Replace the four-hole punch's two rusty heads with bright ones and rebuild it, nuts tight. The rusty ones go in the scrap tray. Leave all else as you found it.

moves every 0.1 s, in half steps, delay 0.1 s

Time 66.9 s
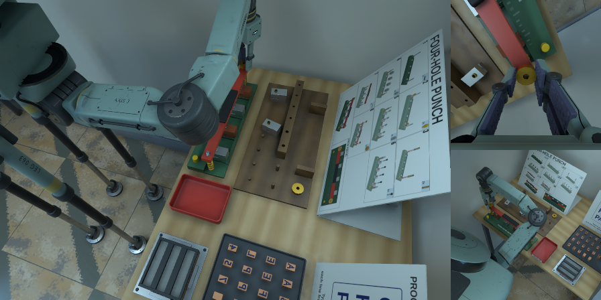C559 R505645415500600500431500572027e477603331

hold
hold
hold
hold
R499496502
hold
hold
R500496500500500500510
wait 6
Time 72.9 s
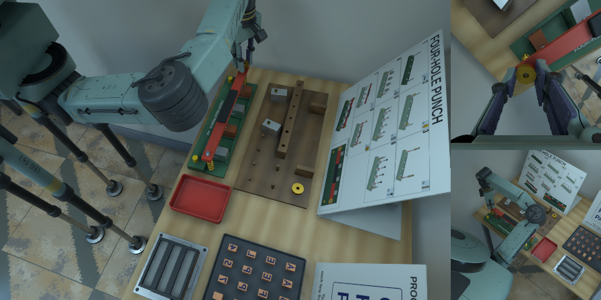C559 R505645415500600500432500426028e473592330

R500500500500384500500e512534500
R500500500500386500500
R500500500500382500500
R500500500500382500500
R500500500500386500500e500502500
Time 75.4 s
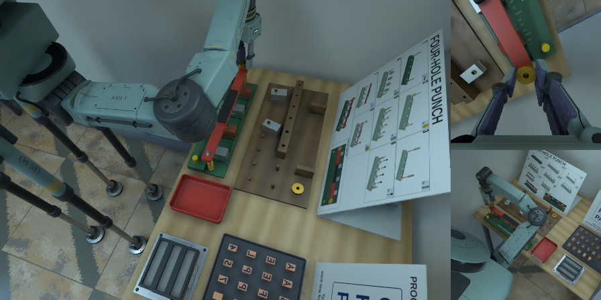C559 R505645415500600500430500572028e476600331

R498502499500500500509
hold
R500500500
R502500501500508500500
R502500501500536500500
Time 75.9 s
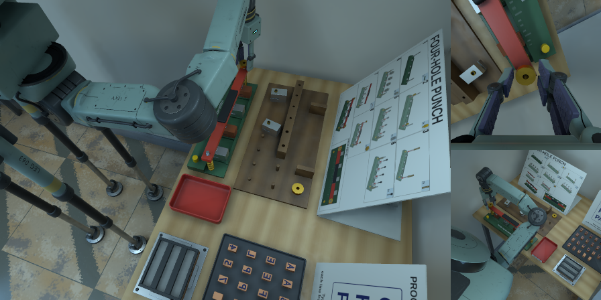C559 R505645415500600500430500571037e476600330

R500500500500570500500
R498500499500594500500
R500500500500610500500
R500500500500614500500
R500500500502616501500
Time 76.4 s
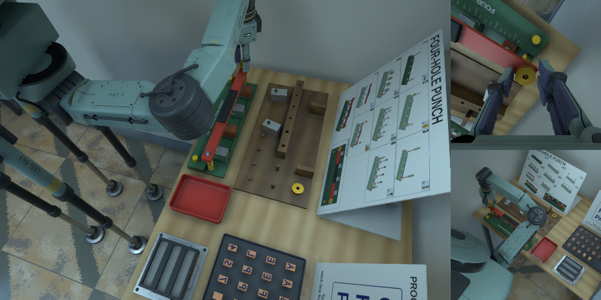C559 R505645415501600500487500599037e475596331

R500498500502616501500
R500500500502616501500
R500500500500616500500e494484501
R500500500500614500500e497492501
R500498500500616500500
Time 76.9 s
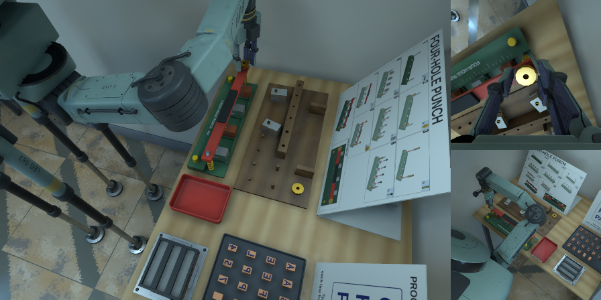C559 R505645415500600500581500559037e472590331

R500500500500616500500e500502500
R500500500500618500500
R500502500502616501500e501506498
R500498500500616500500e501504498
R500500500500614500500e501502498
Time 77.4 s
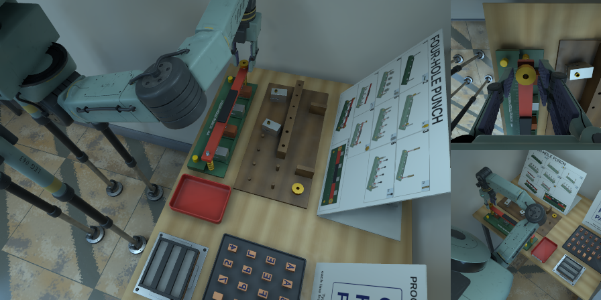C559 R505645415500600500586500450037e472589331

R500500500500618500500e503506499
R500500500500618500500
R500500500500616500500e500502500
R500500500500614500500e500502500
R500502500500614500500e497494501
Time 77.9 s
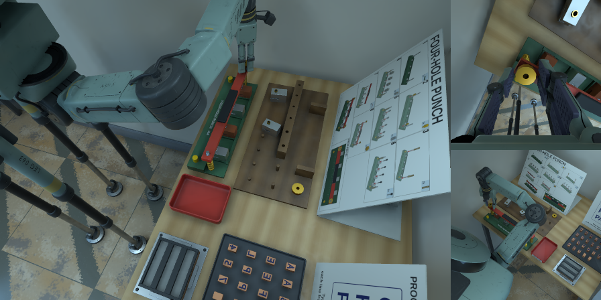C559 R505645415500600500508500400037e472589331

R500500500500616500500e502502501
R500498500500618500500
R500500500500614500500e503508499
R500500500500602500500e503508499
R500502500500588500500
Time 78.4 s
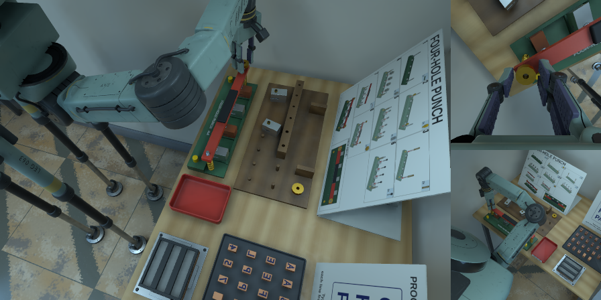C559 R505645415500600500417500444037e472589331

R500500500500552500500
R500498500500520500500
hold
hold
hold
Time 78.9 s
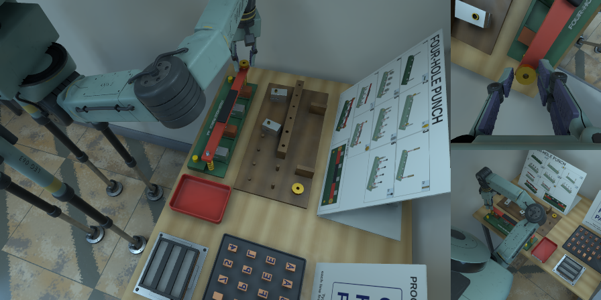C559 R505645415500600500402500482037e472588331

hold
R500502500
hold
R500502500
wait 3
R500500500500500500472
hold
hold
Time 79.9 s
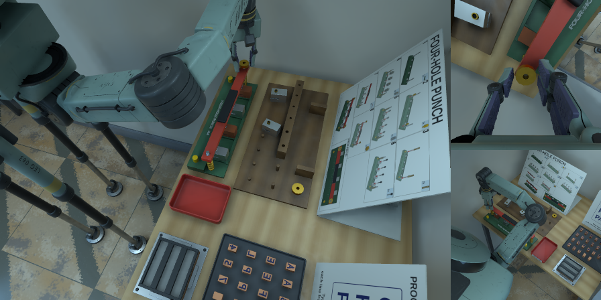C559 R505645415500600500402500482037e472588331

hold
hold
hold
hold
hold
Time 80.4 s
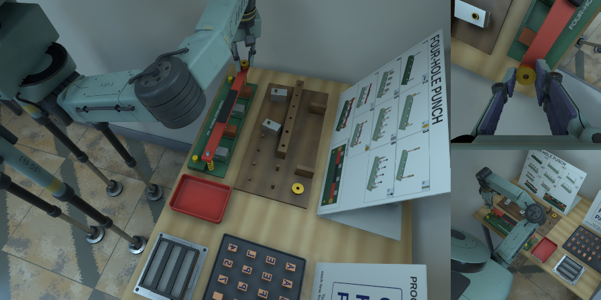C559 R505645415500600500402500482028e472588331

R500500500500480500500
R500500500500446500500
R500500500500416500500
R500500500500398500500e513534499
R500500500500388500500
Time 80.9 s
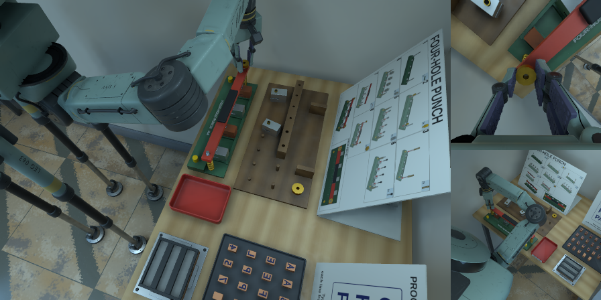C559 R505645415500600500414500450027e473590331

R500500500500384500500
R500500500500384500500
R500500500500384500500
R500500500500384500500
R500500500500384500500e503510502
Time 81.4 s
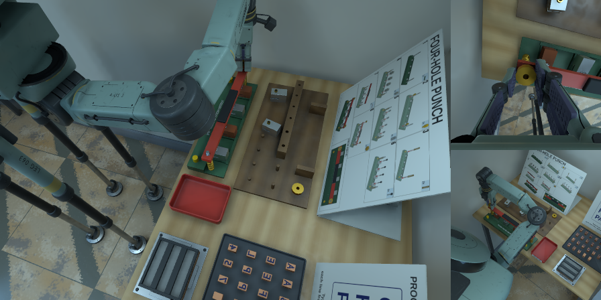C559 R505645415500600500500500400027e475598331

R500500500500386500500e498496499
R500500500500384500500
R500500500500384500500e500500500
R500500500500382500500e498494499
R500500500500384500500
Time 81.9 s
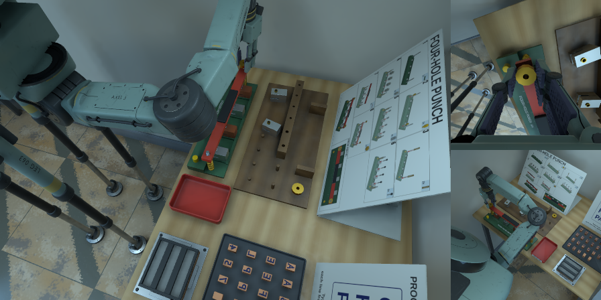C559 R505645415500600500592500460027e475599331

R500500500500382500500
R500500500500386500500e497492498
R500500500500386500500
R500500500500384500500
R500500500500384500500e500500500
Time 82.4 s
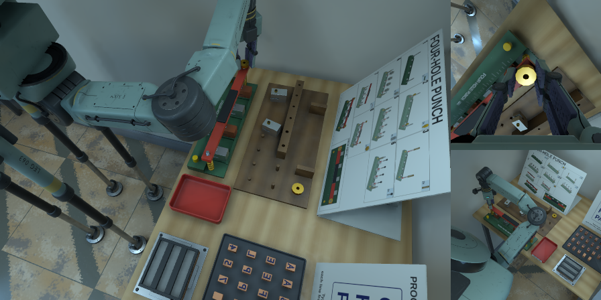C559 R505645415500600500579500561027e476601331

R499498502500386500500e497488498
R499498502500384500500
R500498500500384500500e500502500
R500498500500382500500e497492498
R500496500500392500500
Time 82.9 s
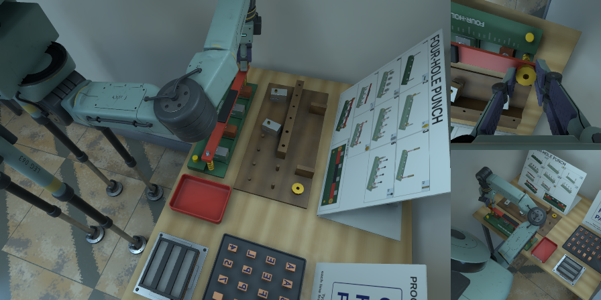C559 R505645415500600500485500599027e475599331

R500496500500404500500
R500498500500432500500
R500498500500466500500
hold
hold
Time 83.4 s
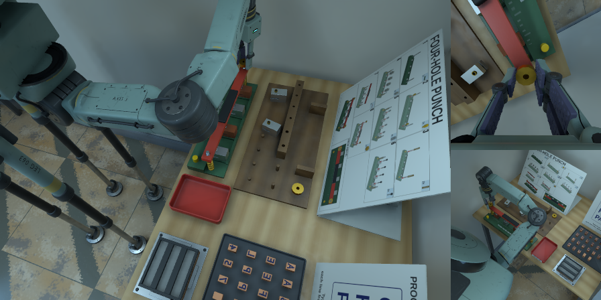C559 R505644415500600500431500572027e476601331

R506480499500502500500
R515462495500506500500
R547466482500526500500
R582486471500548500500
R601498464500558500500
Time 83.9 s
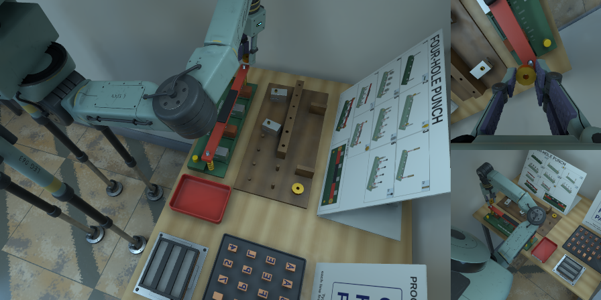C559 R510639413500600500437500577027e476598332

R605500462500560500500
R607498461499562497500
R610500461499562497500
R607500461499560497500
R605504462499560497500
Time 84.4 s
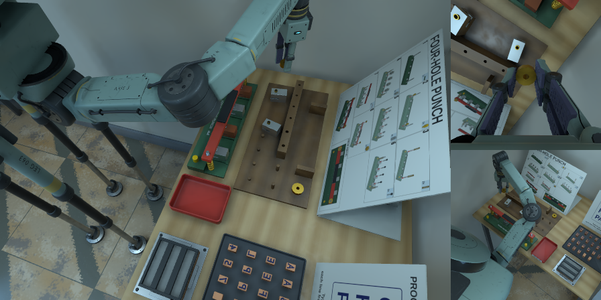C559 R537638404499600500486499599027e478597339

R598518465499558497500
R589538469498552496500
R555568480498530496500
R524588492499512497500
R506588499
